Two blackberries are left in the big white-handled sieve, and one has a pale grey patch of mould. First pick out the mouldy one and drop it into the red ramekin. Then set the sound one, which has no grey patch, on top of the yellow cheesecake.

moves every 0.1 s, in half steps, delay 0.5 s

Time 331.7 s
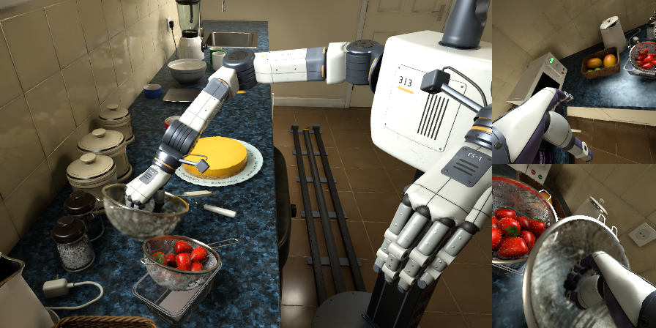C533 R441645409487599489434483427018t515529624i524562626m507561626r491540565l478539559e497581505 L553580327500600500584500554096t515512623i521394624m504394625r487393622l472396602e636576306

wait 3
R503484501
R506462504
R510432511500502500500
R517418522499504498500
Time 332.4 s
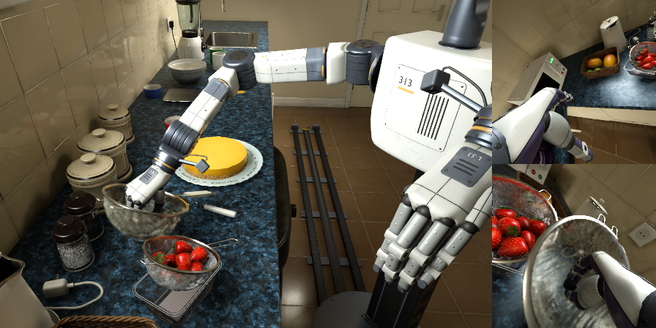C533 R441645409487599489434483427017t515529624i524561625m507561626r490541562l479540556e497581505 L553580327500600500584500554096t515512623i521394624m504394625r487393622l472396602e636576306

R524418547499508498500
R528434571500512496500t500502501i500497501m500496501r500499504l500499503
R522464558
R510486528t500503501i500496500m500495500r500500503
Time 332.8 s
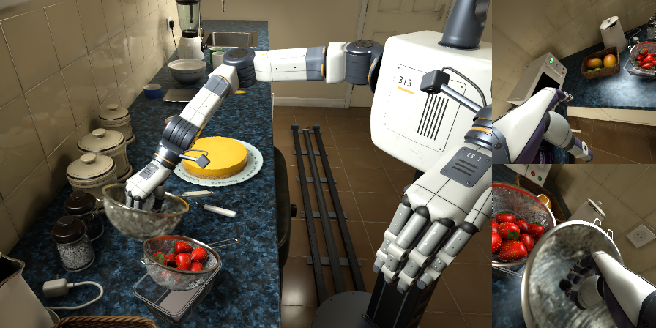C533 R442642409487599489434483427015t515530624i524561625m507560625r490541562l479540556e497580506 L553580327500600500584500554096t515512623i521394624m504394625r487393622l472396602e636576306

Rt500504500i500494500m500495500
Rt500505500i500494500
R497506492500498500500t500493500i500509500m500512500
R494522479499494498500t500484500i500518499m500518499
